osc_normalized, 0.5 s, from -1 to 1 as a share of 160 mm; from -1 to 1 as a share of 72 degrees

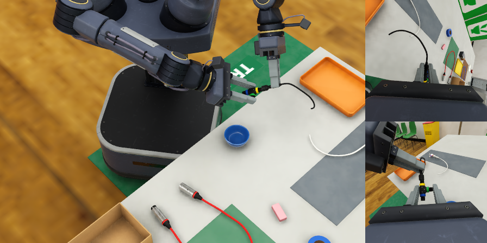R 437 382 120, -17 87 -47, 98 13 -11, 35. L 415 444 145, 67 19 -71, 74 -19 65, 10. Camera 1423 428 1284, -59 -14 -79, -18 98 -4

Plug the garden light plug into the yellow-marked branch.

[0.000, 0.000, 0.000, 0.000, 0.000, 0.000, 0.66, 0.002, -0.002, 0.004, -0.008, 0.039, 0.014, 1.00]
